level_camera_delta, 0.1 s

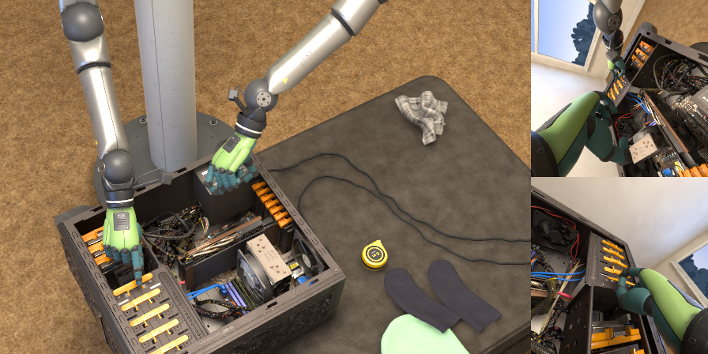R -212 1562 852, 2 98 -18, 12 -18 -98, 0, tips 33 78 95, 29 110 121, 5 40 64, -10 37 59, -22 38 55. L 11 1438 971, 24 90 -36, 84 -1 54, 32, tips 16 -14 108, 16 -79 109, 6 -43 74, -10 -40 66, -21 -39 59. Camera 2211, 4 82 57, 100 -5 0

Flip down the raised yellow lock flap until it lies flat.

R497502506500500500500t500500500i501500500m500500500r500500500l500500500 L500500500500500500501t500500500i500501500m500500500r500500500l500500500
